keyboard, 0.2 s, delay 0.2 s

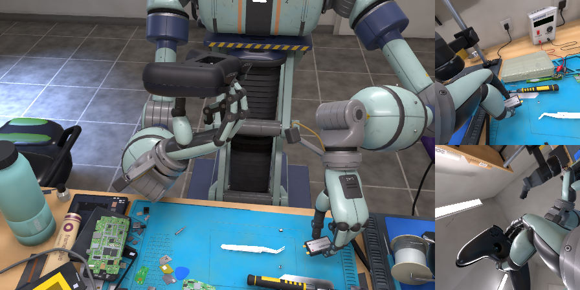R -16 303 482, 11 -95 29, 93 -1 -37, 57, tips 16 8 125, 24 81 125, 7 81 125, -10 43 56. L 177 577 405, -20 98 -9, -29 2 96, 13, tips 15 -27 124, 15 -64 126, 6 -45 63, -10 -42 57. Camera 1388, -1 65 76, 100 1 0

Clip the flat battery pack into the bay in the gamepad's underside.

R> x15 L> a4 r30 w3 k2 e7 l2 x13
